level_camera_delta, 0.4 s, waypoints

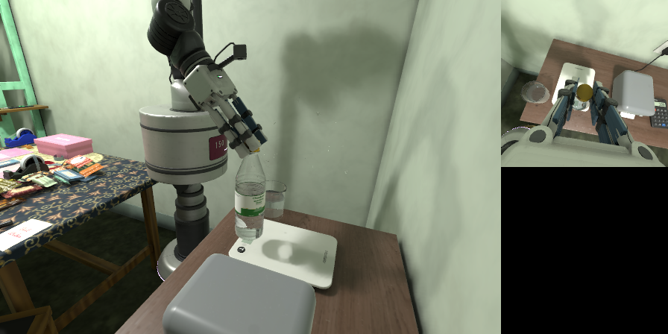R 1 129 468, 60 77 -23, -37 1 -93, 29. Camera 392, 1 37 93, 100 -3 0

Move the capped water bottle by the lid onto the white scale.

R586501487499486500471
